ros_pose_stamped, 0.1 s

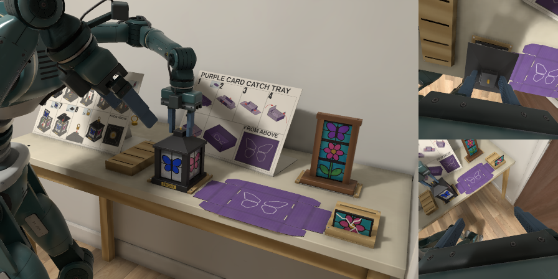R 318 -373 1166, 56 31 -77, 48 -87 -1, 110. L 449 100 964, 0 2 -100, 81 -59 -1, 48. Base. Camera 337 -1015 1352, 16 92 -35, 99 -16 5
right_pose: {position: {x: 0.3180, y: -0.3730, z: 1.1662}, orientation: {x: -0.911, y: -0.234, z: -0.328, w: 0.088}}
right_gripper: {position: 0.1100}
left_pose: {position: {x: 0.4494, y: 0.0997, z: 0.9638}, orientation: {x: -0.890, y: -0.455, z: -0.002, w: 0.007}}
left_gripper: {position: 0.0479}
base: {forward: 0.0000, left: 0.0000, turn_left: 0.000}

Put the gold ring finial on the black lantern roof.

right_pose: {position: {x: 0.3180, y: -0.3730, z: 1.1661}, orientation: {x: -0.911, y: -0.234, z: -0.328, w: 0.089}}
left_pose: {position: {x: 0.4494, y: 0.0997, z: 0.9758}, orientation: {x: -0.890, y: -0.455, z: -0.002, w: 0.007}}
base: {forward: 0.0000, left: -0.0001, turn_left: 0.000}
